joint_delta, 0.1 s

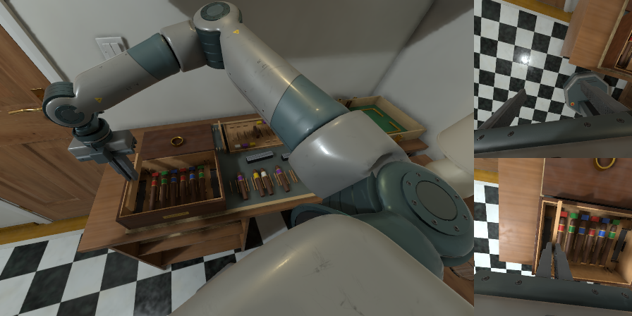R joints 102 10 -105 97 -79 76 -71, 556 43 978, 0 -1 -100, -42 -91 1, 7. L joints -27 128 28 119 117 -71 42, 483 377 1101, 0 0 -100, 0 -100 0, 128. Torso joints 715. Base. Head -37 50. Camera 117 -42 1435, 51 -38 -77, -60 -80 0

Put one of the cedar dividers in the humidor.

R496496499499496495504497 B500500500 E501500
